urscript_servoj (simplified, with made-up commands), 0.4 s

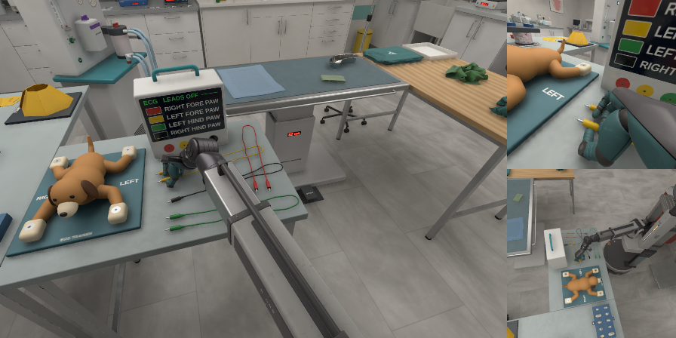R joints -29 96 126 26 -57 7, 630 443 853, -21 46 -87, 90 43 1, 8, tips 17 29 105, 18 67 105, 6 36 87, -9 31 78, -18 32 70. Torso joints 451. Base. Camera 37 170 1437, 74 -2 -67, -3 -100 0
servoj([-0.5041, 1.6818, 0.126, 0.4488, -0.9876, 0.1267])
rq_move(233)
set_thumb([0.017, 0.029, 0.105])
set_index([0.018, 0.067, 0.105])
set_middle([0.006, 0.036, 0.087])
set_ring([-0.009, 0.031, 0.078])
set_little([-0.018, 0.032, 0.070])
set_torso([0.451])
set_base([0.000, 0.000, 0.0000])

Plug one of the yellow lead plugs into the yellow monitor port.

servoj([-0.5037, 1.6721, 0.126, 0.4522, -0.9784, 0.1211])
rq_move(234)
set_index([0.017, 0.067, 0.105])
set_ring([-0.009, 0.031, 0.077])
set_little([-0.018, 0.032, 0.071])
set_base([0.000, 0.000, -0.0001])
